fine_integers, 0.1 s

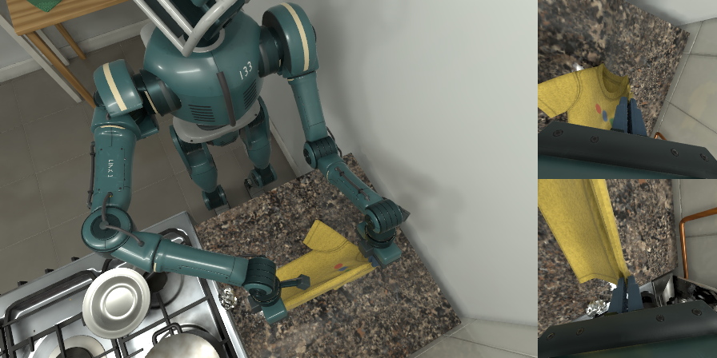R 621 -99 292, 40 0 -92, 92 -3 40, 4. L 626 193 291, 40 0 -92, 92 -3 40, 3. Base. Camera 568 -106 1124, -31 16 -94, 43 90 2
62087,-9905,29208,20325,19694,4224,433,62603,19312,29145,20224,19703,4281,344,0,0,0

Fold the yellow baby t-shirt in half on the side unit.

62482,-9944,32157,19745,19129,5120,647,63005,19373,32194,19643,19134,5171,330,-8,-3,-1
